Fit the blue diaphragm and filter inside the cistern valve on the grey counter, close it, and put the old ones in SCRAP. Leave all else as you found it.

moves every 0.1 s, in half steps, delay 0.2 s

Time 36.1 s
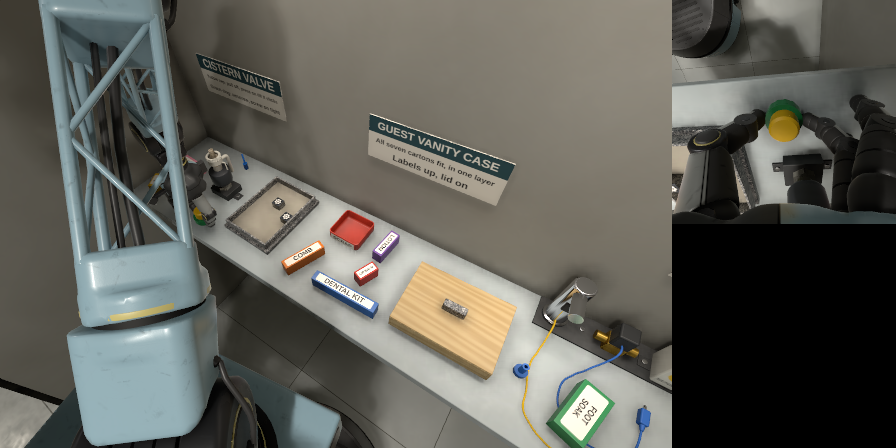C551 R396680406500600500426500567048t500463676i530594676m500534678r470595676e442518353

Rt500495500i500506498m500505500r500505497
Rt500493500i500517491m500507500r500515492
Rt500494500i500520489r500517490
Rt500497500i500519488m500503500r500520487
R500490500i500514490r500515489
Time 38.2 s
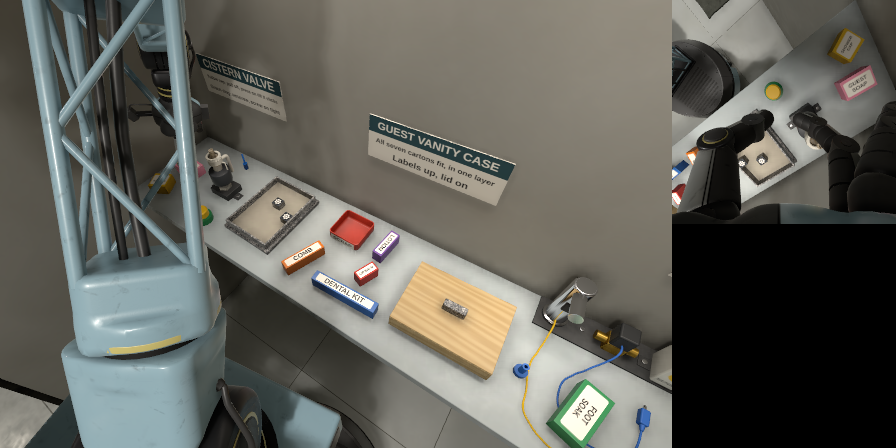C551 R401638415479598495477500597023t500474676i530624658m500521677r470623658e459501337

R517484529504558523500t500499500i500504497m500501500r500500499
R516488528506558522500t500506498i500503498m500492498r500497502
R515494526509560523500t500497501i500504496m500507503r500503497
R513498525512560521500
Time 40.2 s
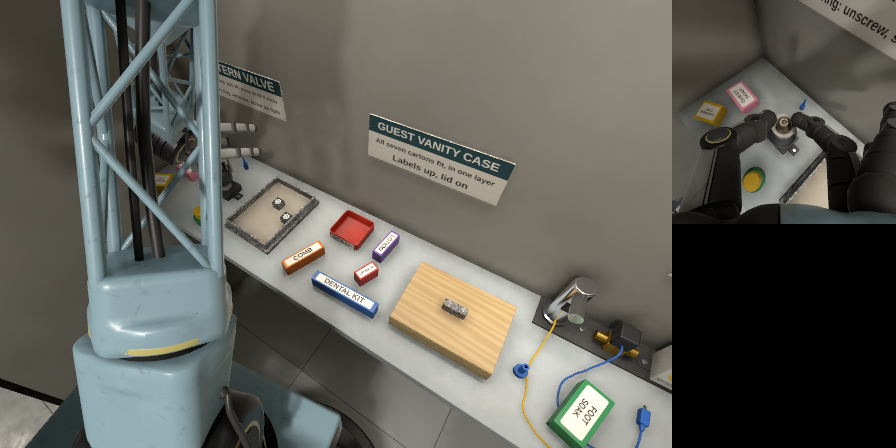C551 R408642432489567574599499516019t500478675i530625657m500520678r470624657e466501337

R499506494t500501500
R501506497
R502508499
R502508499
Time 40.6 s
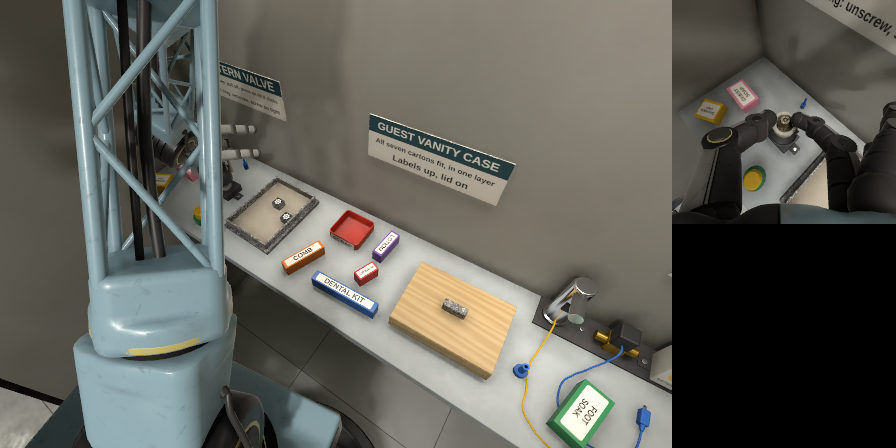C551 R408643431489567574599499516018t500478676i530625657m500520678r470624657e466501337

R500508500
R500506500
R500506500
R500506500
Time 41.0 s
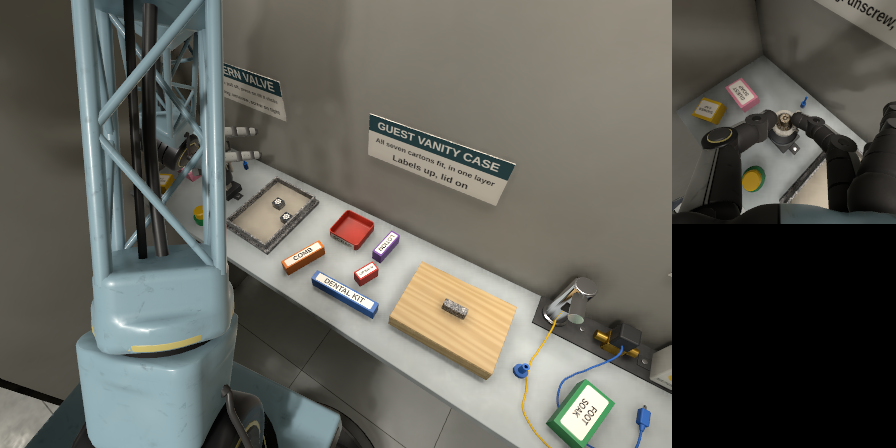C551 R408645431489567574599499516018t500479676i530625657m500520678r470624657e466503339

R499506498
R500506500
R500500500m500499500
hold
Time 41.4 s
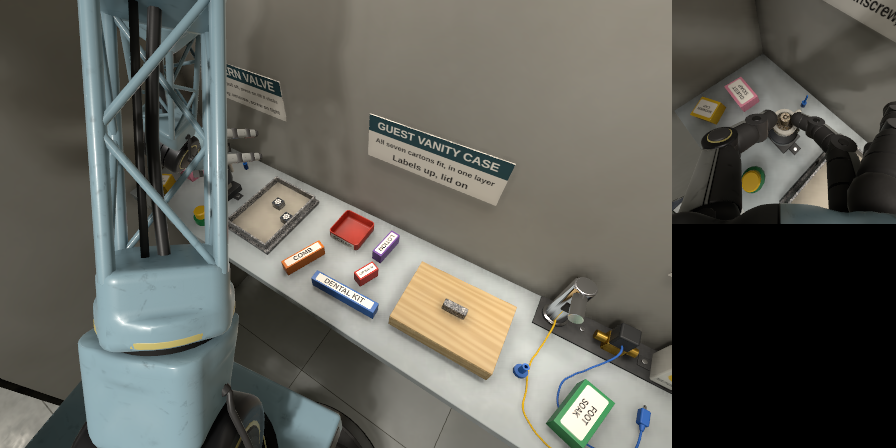C551 R408646431489567574599499516018t500479676i530625657m500520678r470624657e466503340

hold
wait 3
R501496502
R502494503t500501500m500498500
R502494503t500505500m500495500
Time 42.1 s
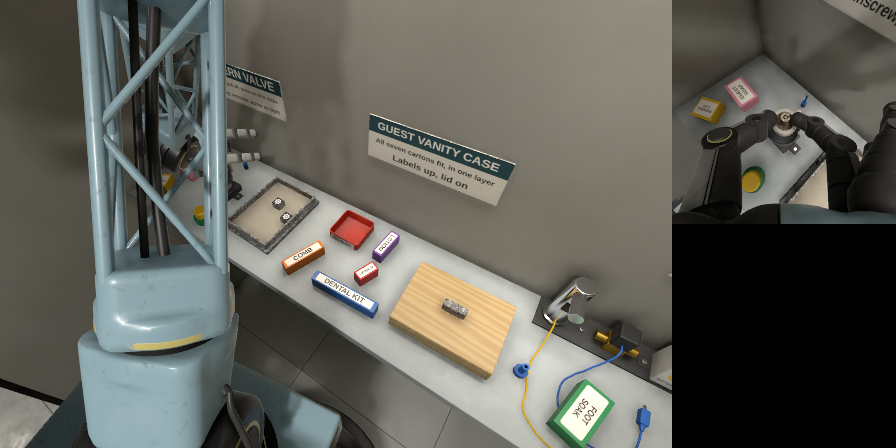C551 R408646431489567574599499516017t500479676i530625657m500519678r470624657e466503339

Rm500495500
Rt500505500m500495500
Rt500502500m500500499
Rt500508497i500497503m500486494r500498503
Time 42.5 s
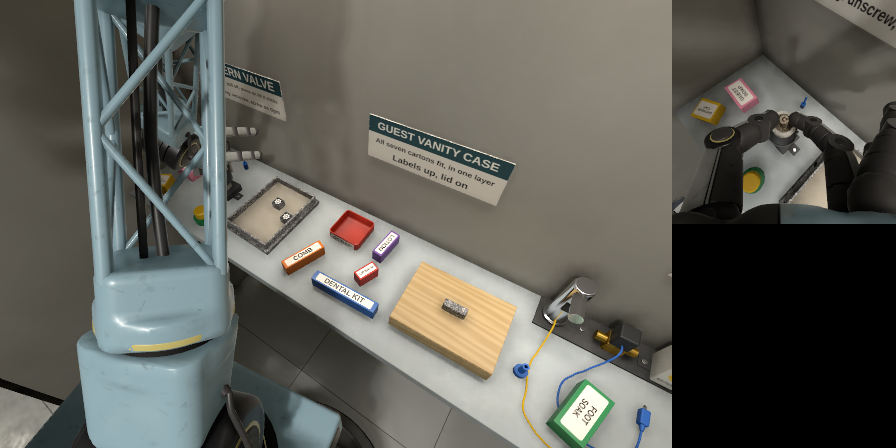C551 R408645431489567574599499516010t500482676i530625657m500516679r470624657e466503339

Rt500516492i500493506m500473486r500495504
Rt500523488i500493506m500463480r500493506
Ri500492506m500465481r500492506
Rt500523489i500492506m500464480r500492506
R501498497t500523488i500492506m500463479r500492506
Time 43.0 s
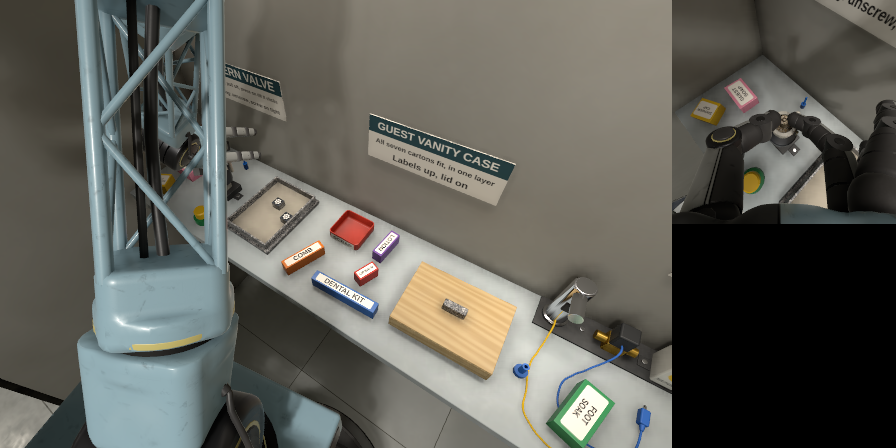C551 R408645432489567574599499516006t500484675i530618662m500514677r470619661e466503339

R501496497i500492505r500492505
Ri500492505r500492505
R501494497i500492505r500492505
R501492497i500492505r500492505
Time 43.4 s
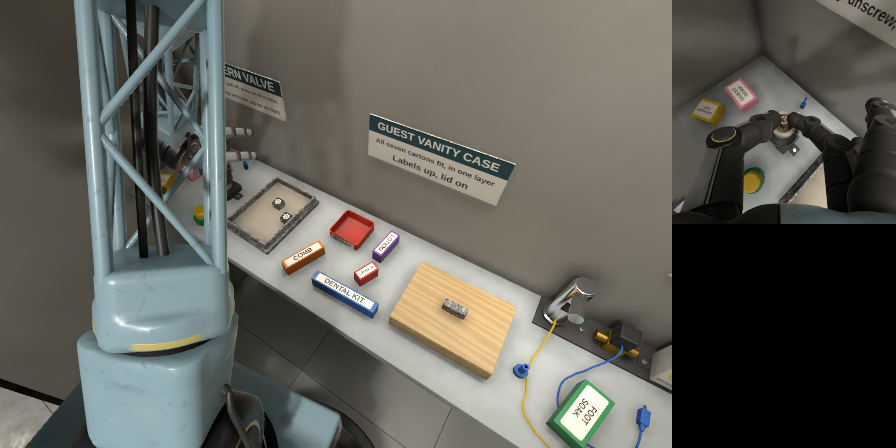C551 R408645431489567574599499516006t500485675i530609669m500514677r470609668e466503339

R502490499i500492504r500492504
R500488500i500495502r500491504
R499484498
R501484497i500496501r500496502
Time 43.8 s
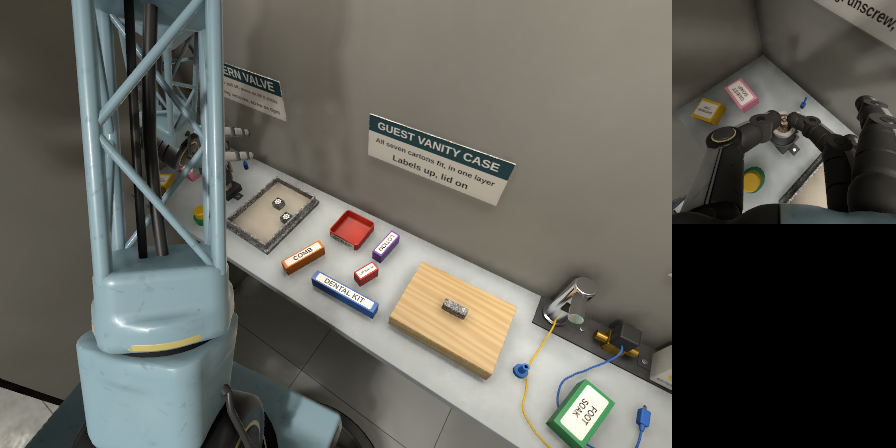C551 R408644431489567573599499516006t500485675i530599675m500514677r470600674e466502338

R501482497
R501478497
R501480497
hold
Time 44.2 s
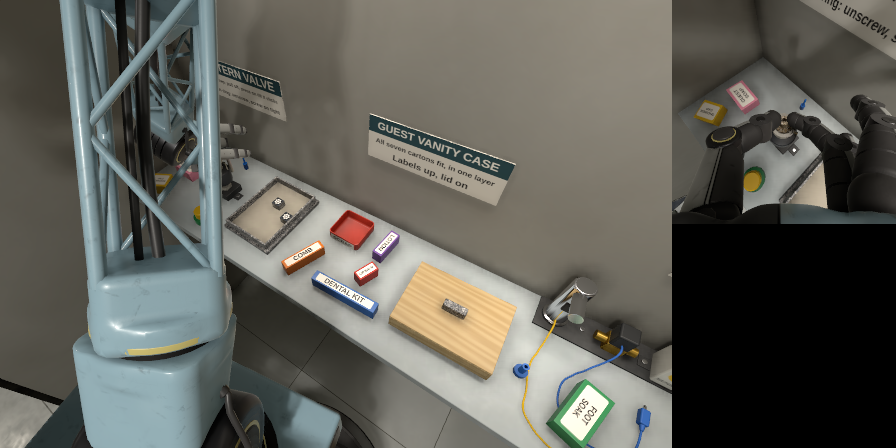C551 R408642431489567574599499516006t500485675i530594676m500514677r470595676e466501337

hold
hold
hold
R501482497t500521490m500466482
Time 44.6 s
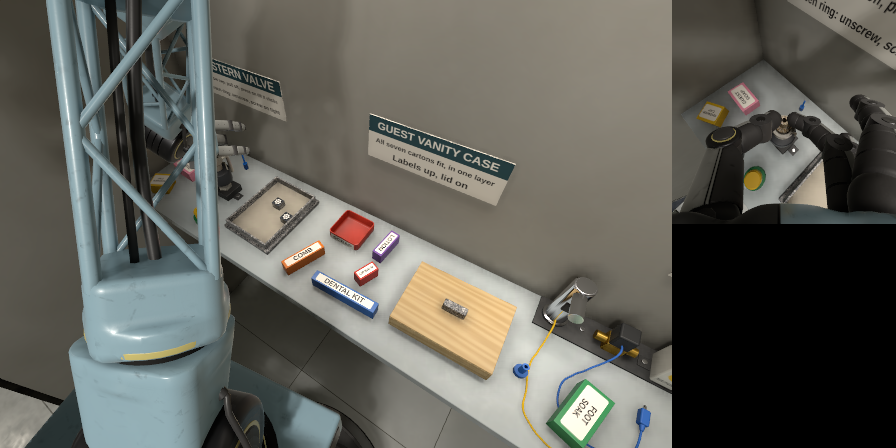C551 R408640431489567574599499516006t500485675i530594676m500514677r470595676e465499334

R502466499t500517492i500500501m500472486
R508460493500502500500t500514494m500476489
R517468490500506500500t500512495m500479491
R541484483500516500500t500510496m500482492
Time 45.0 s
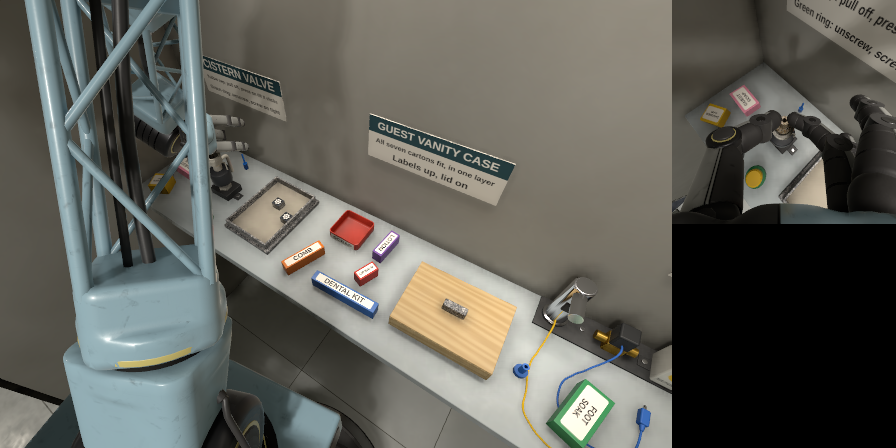C551 R408635431489567574599499516006t500485675i530595676m500514677r470595676e465497331

R563496469499526498500t500509496m500483493
R579508460499540498500m500484494
R586514456499550498500m500485494
R587520458499556498500t500509497m500486495
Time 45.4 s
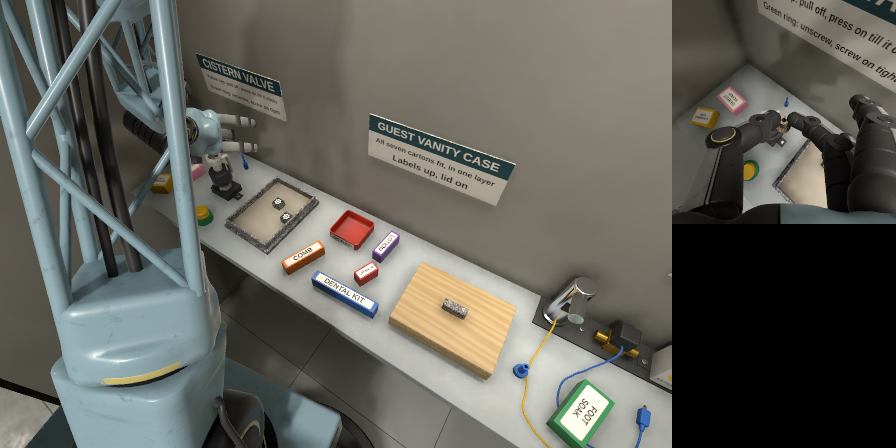C551 R419632426500567574600499501007t500484675i530594677m500514677r470595676e463492324

R588522457498562497500t500508497
R588522457498564497500m500487495
R588524460498564497500
R588526460498562497500i500500499
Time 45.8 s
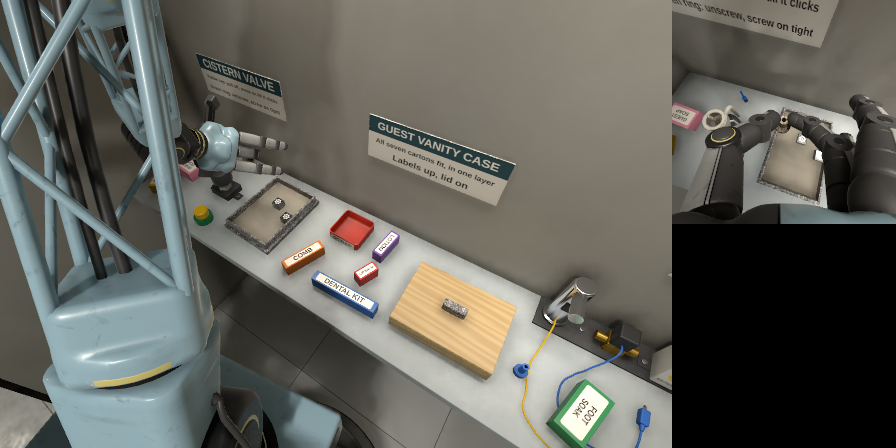C551 R439636416531567567592498460008t500483675i530594677m500514678r470595676e459491324

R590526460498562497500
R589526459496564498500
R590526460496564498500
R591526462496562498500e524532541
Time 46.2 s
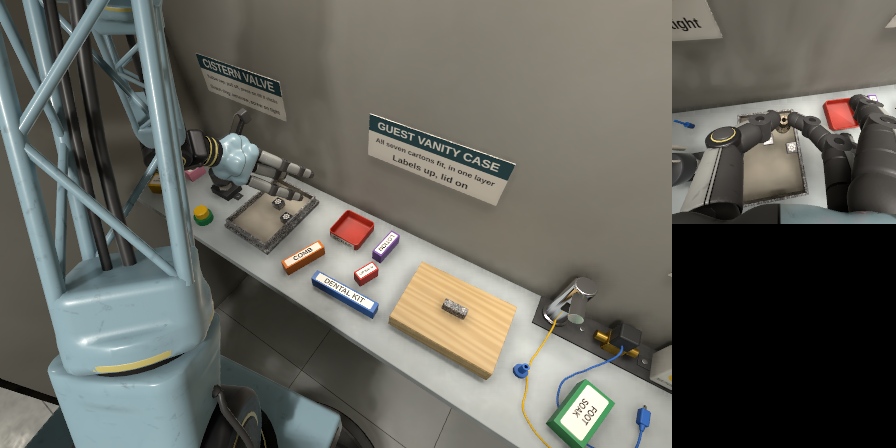C551 R459641407558567546564497424008t500483675i530594676m500514678r470595676e457495329

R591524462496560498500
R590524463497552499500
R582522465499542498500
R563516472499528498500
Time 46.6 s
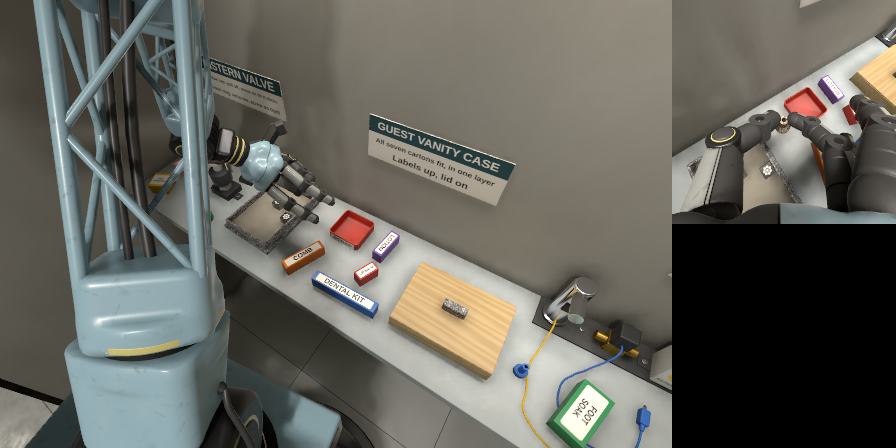C551 R479646398573567515525494403008t500483675i530594676m500514678r470595676e462501337

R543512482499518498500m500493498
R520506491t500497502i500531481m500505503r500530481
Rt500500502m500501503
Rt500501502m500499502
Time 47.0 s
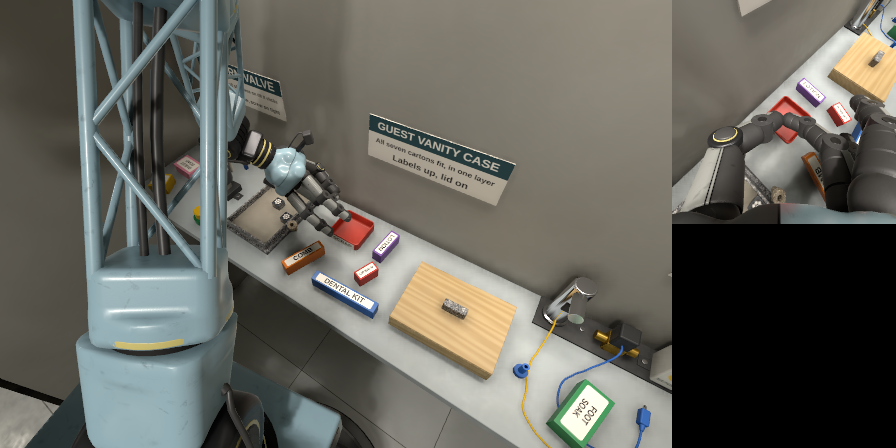C551 R491650393575567500506494400000t500488674i530595676m500507675r470595676e467504340

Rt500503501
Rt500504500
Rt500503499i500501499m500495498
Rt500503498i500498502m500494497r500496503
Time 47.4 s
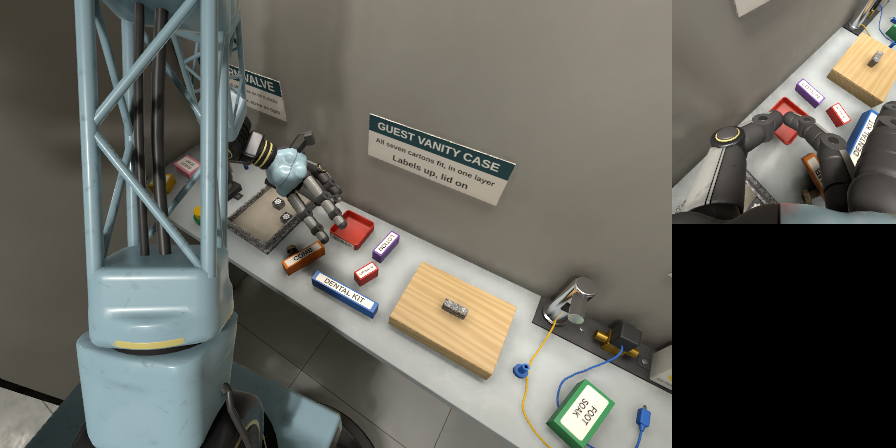C551 R491650392575567500506494400000t500487676i530624658m500508679r470624658e468504340

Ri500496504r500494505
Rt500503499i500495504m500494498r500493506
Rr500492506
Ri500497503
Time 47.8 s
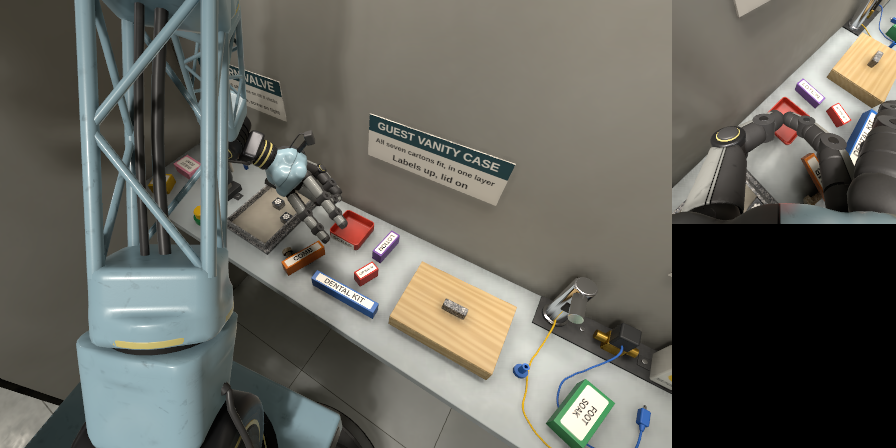C551 R491650393575567500506494400000t500488676i530621661m500507678r470620661e468504340

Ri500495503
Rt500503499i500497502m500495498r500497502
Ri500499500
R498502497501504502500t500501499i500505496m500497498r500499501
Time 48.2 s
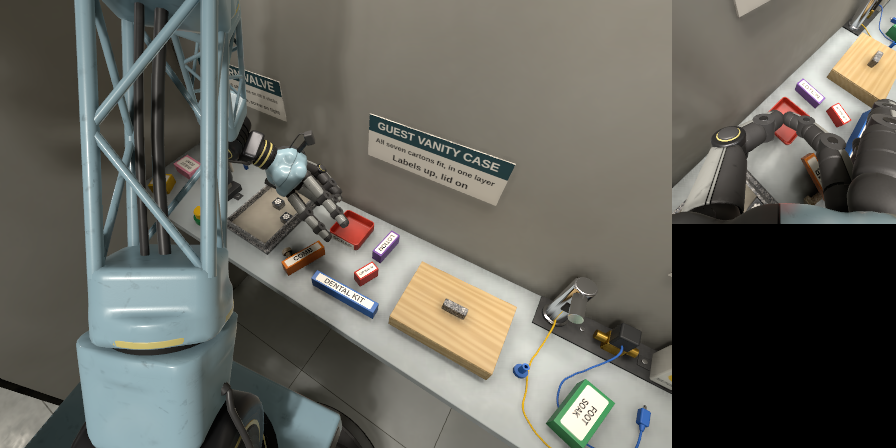C551 R491650393575567500506494400000t500488676i530614666m500507678r470613666e468504340

R491504493500508504500t500493500i500506496m500506500r500505497
R483506491501518509500t500484500i500513490m500518500r500511492
R474510488501532518500t500482500i500509492m500521500r500511491
R466514483504542523500i500506495
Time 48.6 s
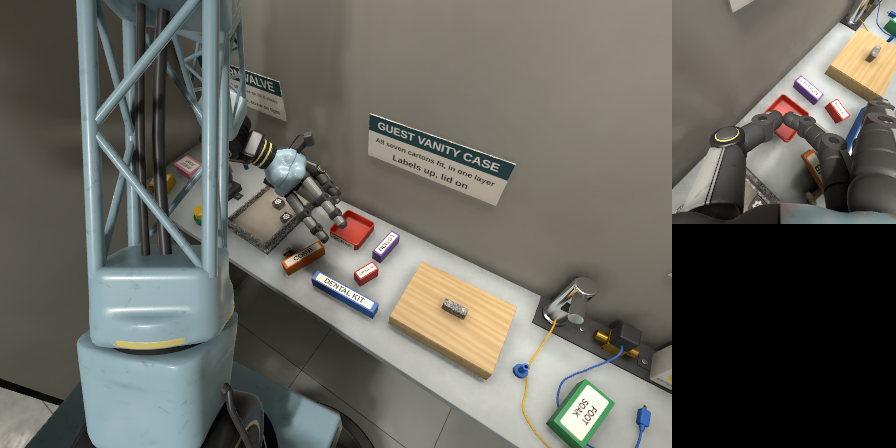C551 R489650391573568497502494400001t500485676i530614666m500510678r470615665e468504340

R461516477506548526500i500505495
R454518474509552527500t500497500m500502500r500504496
R450520471512554528500
R449522470514554527500
